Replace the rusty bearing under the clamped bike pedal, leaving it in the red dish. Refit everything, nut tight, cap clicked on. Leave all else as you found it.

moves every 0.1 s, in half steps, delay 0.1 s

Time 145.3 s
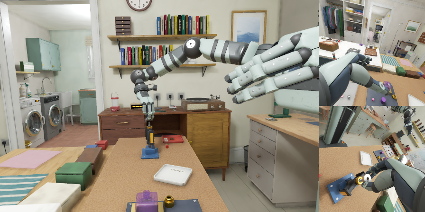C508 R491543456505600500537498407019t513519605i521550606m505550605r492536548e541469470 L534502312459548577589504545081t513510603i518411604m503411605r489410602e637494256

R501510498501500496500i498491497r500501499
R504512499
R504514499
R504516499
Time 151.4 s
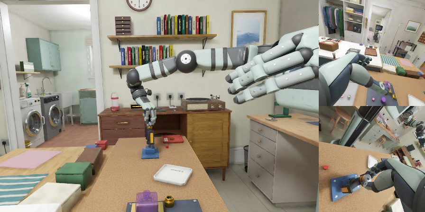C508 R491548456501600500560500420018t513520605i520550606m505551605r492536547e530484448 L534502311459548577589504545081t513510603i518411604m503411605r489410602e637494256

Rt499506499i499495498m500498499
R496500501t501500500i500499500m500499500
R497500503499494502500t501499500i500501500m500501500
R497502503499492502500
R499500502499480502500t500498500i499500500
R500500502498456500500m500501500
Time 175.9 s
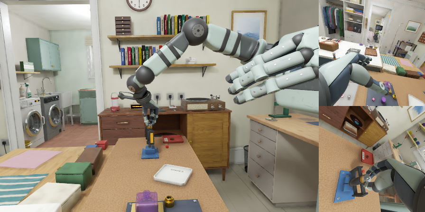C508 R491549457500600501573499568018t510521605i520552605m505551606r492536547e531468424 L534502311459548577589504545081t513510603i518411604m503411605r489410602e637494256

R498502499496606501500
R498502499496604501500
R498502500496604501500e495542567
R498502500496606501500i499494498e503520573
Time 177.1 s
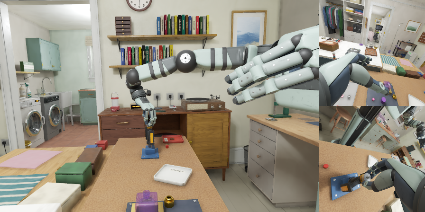C508 R490549455500600500561500421017t513521605i520553605m505549605r492536547e530484448 L534502311459548577589504545081t513510603i518411604m503411605r489410602e637494256

hold
R503502503t500506498i499496499m500496498
R503502503498498500500t500501500i500499500m500499500
R503502503498496500500t500499500i500501500m499500500
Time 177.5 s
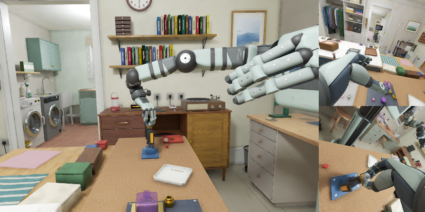C508 R490549455500600500561500421018t513521605i520553605m506550606r492536547e530484448 L534502311459548577589504545081t513510603i518411604m503411605r489410602e637494256

R502500501498490500500m500501500
R502500501498470500500t500499500i500501500
R503502503498444500500t500499500i500501500m500501500
R505500503500420502500t500496500i500504500m500503500
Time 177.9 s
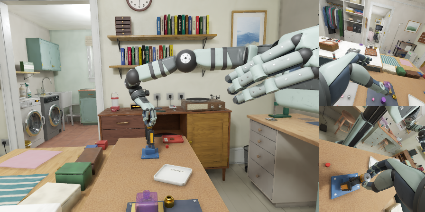C508 R490549456500600499573499432021t513520605i521555606m505552606r492536547e529483445 L534502312459548577589504545081t513510603i518411604m503411605r489410602e637494256

R505500503500404502500t500494500i499508500m500510499r500499503
R505500503500396500500t500494499i499508499m500514498r500499504
R505498503500394500500t500497500i499505500r500499504
R502498501500396502500t499500500i500502500m500504500r500499505
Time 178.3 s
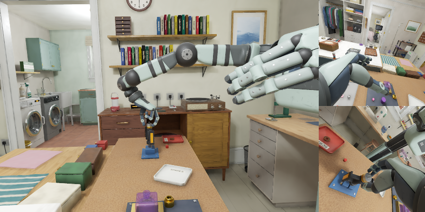C508 R491549456500600499600500499036t513514604i520563605m505563605r492535550e529474433 L534502312459548577589504545081t513510603i518411604m503411605r489410602e637494256

R502498501500396502500t500501500r500499504
R502498501500396500500m500498501
R502498501500396500500t500501500r500500502
R500498502502396501500
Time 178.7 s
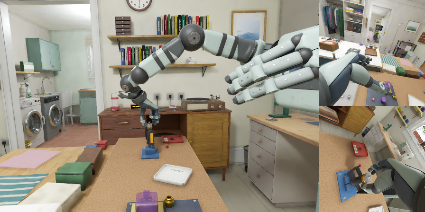C508 R491549456500600499570501571037t513515604i520564605m505564605r492534554e534461420 L534502311459548577589504545081t513510603i518411604m503411605r489410602e637494256

R500498502502396501500e534454443
R499500502500396502500
R499500502500396502500
R500500502500396502500
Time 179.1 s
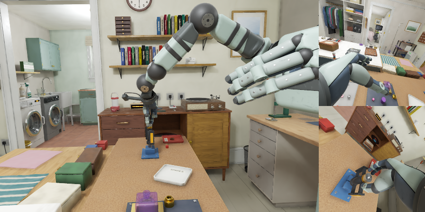C508 R490549456500600499497501600036t513515604i520564605m505564605r492534555e541451410 L534502311459548577589504545081t513510603i518411604m503411605r489410602e637494256

R500500502500394500500
R499500502500394502500
R499498504500396502500e498480546
R501498504500398502500
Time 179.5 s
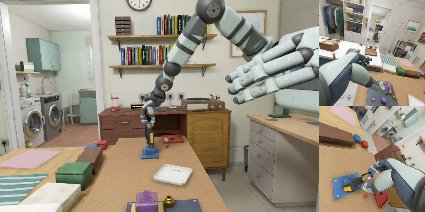C508 R490549456501600499426501568036t513515605i520564605m505564605r492534555e543445415 L534502311459548577589504545081t513510603i518411604m503411605r489410602e637494256

R500500502500398502500
R500500502500400502500
R500500502500400502500
R502500501500398500500
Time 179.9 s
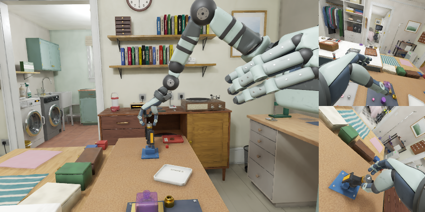C508 R490549456500600499400500498036t513515605i520564605m505564605r492534555e541445436 L534502311459548577589504545081t513510603i518411604m503411605r489410602e637494256

R502500500500394500500
R502500500500392502500
R504500499500392502500
R505500497500394500500e488568564
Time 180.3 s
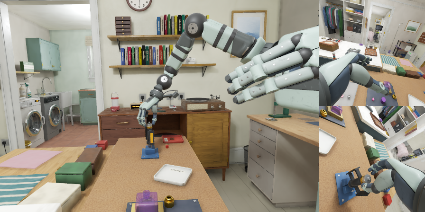C508 R490549456500600499432499427036t513515605i520564605m505564605r492534555e538455452 L534502312459548577589504545081t513510603i518411604m503411605r489410602e637494256

R505502497500396500500e501570576
R504500501500408500500e506572570
R503496503500422500500
R502498501500428502500e503582538
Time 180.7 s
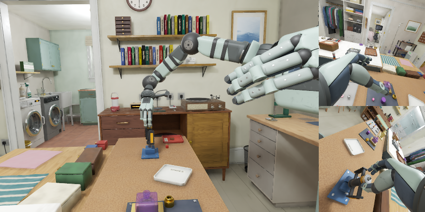C508 R490549455500600499500499400036t513515605i520564605m505564605r492534555e538471466 L534502312459548577589504545081t513510603i518411604m503411605r489410602e637494256

R503502503502428501500e502566526
R503498503502424501500
R504496501500416500500
R506496499500406500500e474536459
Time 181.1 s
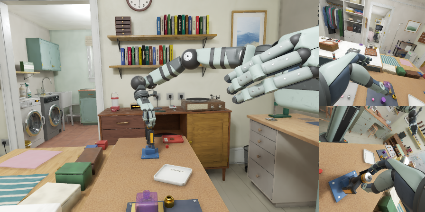C508 R490549457499600499554500416036t513515605i520564605m505564605r492534555e537484468 L534502312459548577589504545081t513510603i518411604m503411605r489410602e637494256

R505498497502404500500e471512445
R503498497502414501500e477492446
R501496498500436502500e484488459
R504496499500468500500
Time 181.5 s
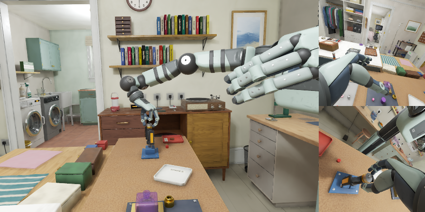C508 R490549457500600499594500467036t513515605i520564605m505564605r492534555e533484458 L534502311459548577589504545081t513510603i518411604m503411605r489410602e637494256

hold
hold
hold
hold
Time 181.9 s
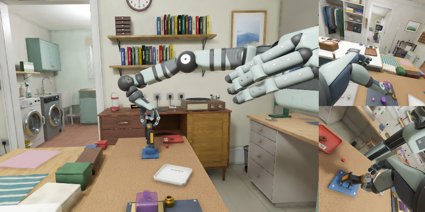C508 R490549457500600499597500475036t513515605i520564605m505564605r492534555e532484457 L534502312459548577589504545081t513510603i518411604m503411605r489410602e637494256

Ri500499500m500499500
R504498501500502500500t500504500i500495500m500496500e498494500
R502498501500504500500t500505500m500495500e499488496
R502498500500510500500t500505500i500495500m500495500
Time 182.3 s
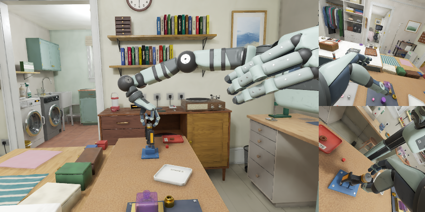C508 R491549457501600499596499473032t513517605i520561605m505562605r492534555e532482457 L534502311459548577589504545081t513510603i518411604m503411605r489410602e637494256

R504500499500530500500t500505500i500495500m500495500
R504500501500554500500t500504500i500495500m500495500
R502498501500580500500t500504500i500494500m500495500
R502498501498598500500t500499500i500494500m500495500
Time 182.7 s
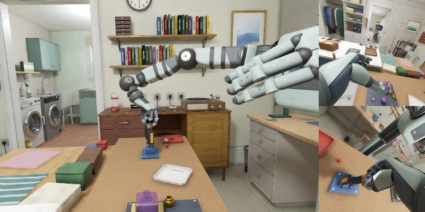C508 R490549456500600500584499446022t512521605i520556606m505556605r492534555e535478463 L534502311459548577589504545081t513510603i518411604m503411605r489410602e637494256

R502498500498604500500i500499500m500495500
R501498498500604500500t501503499i499497499m500499499
R500498498500606500500t501509498i499496498m500498498r500500499
R500498500498606500500t501512497i499495498m500497498r500500497
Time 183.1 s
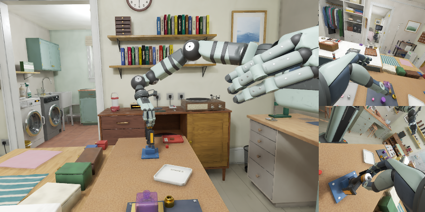C508 R490549456501600500520499402020t512520605i520553606m505553605r492534555e544464472 L534502312459548577589504545081t513510603i518411604m503411605r489410602e637494256

R500498500498606500500t501513498
R502496500500606500500t501512497i499495499e551444523
R502496500500606500500r500500498
R500498500500604502500t502511497m500496498r500500498
